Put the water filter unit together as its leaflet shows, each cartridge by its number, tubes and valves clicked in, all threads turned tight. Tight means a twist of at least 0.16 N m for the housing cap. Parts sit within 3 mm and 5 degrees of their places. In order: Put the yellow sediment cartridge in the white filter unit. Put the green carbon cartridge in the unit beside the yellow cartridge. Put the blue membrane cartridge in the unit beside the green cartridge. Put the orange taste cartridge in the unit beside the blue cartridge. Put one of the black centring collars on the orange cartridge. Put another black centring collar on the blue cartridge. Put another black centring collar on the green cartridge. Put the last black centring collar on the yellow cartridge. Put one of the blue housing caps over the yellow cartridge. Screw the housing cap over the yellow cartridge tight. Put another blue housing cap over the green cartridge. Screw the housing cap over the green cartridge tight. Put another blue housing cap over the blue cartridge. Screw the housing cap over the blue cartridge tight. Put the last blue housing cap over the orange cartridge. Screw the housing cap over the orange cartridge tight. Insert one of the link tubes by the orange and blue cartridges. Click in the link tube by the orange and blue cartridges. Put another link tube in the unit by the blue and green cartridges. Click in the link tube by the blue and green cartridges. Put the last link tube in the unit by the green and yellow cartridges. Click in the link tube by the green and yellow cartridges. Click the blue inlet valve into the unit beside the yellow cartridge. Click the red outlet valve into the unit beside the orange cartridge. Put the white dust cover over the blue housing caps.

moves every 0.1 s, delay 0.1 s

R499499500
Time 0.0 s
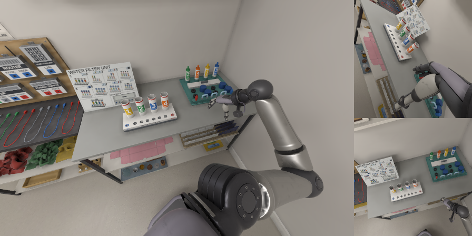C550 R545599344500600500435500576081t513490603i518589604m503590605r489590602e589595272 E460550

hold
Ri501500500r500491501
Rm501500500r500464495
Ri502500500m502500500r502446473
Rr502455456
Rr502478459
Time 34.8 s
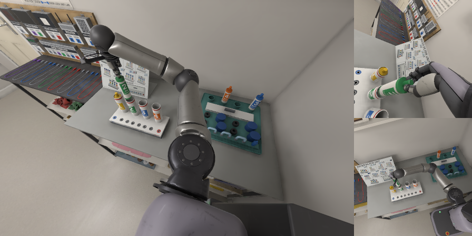C554 R427579373501600500455500589009t513528605i520549606m505550605r492536547e506566341 E429554

hold
R501498499
hold
hold
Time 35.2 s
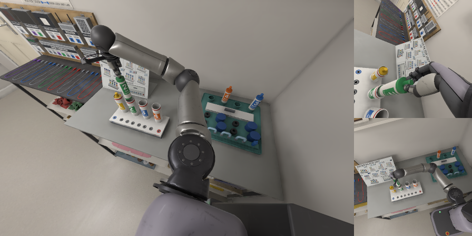C554 R428579372501600500455500589009t513528605i520549606m505550605r492536547e507566341 E429554

R500500499
R500502499
R500505498501500499500
R500506498
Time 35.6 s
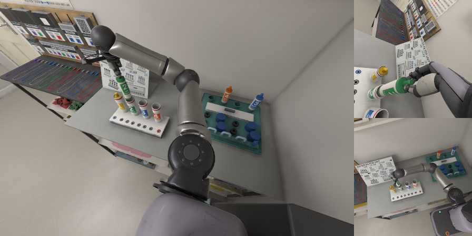C554 R428580373501600500455500589009t513528605i520549606m505550605r492536547e507566341 E429554

R500506498
R500505499
R500505499
R500506499
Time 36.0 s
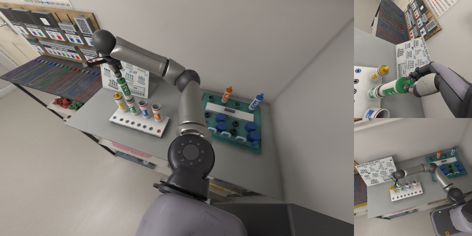C554 R428582372501600501455500589009t513528605i520549606m505550605r492536547e508567341 E429554

R500506499
R500506499
R500504499
hold
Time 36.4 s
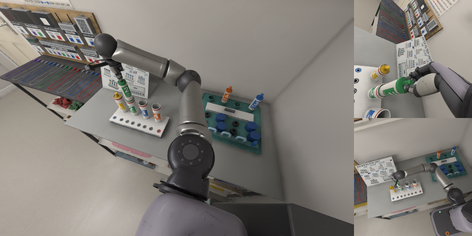C554 R428585373502600501455500589009t513528605i520549606m505550605r492536547e508567341 E429554

hold
hold
R500512498
R500527498
R500541498
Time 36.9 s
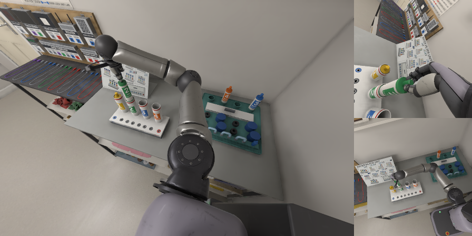C554 R428586373501600501455500589009t513528605i520549606m505550605r492536547e509567341 E429554

R501548499
R500550498
R500548498
R500540498
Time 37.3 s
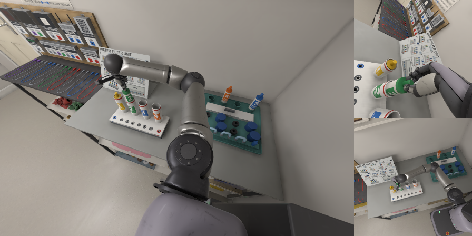C554 R428602372502600501455500589009t513528605i520549606m505550605r492536547e512569341 E429554

R500531499
R501522499
R500514499
R500507499
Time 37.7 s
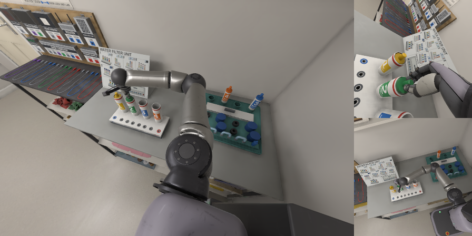C554 R428614372502600501455500589009t513528605i520549606m505550605r492536547e513571341 E429554

hold
hold
hold
R500499499t502509497i499494498m500496497
